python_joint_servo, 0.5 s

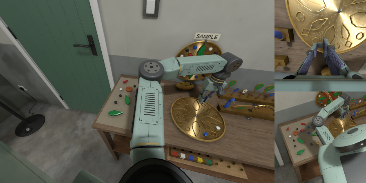R joints -26 102 90 84 78 91 104, 776 -163 832, 0 0 -100, -31 95 0, 17. Torso joints 573. Base. Camera 231 33 1306, 65 29 -70, 41 -91 0
arm.servo_j([-0.457, 1.779, 1.577, 1.472, 1.362, 1.588, 1.810])
arm.gripper.move(0.017)
torso.move(0.573)
base.move(0.000, 0.000, 0.000)

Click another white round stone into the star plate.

arm.servo_j([-0.415, 1.771, 1.587, 1.451, 1.369, 1.581, 1.802])
arm.gripper.move(0.008)
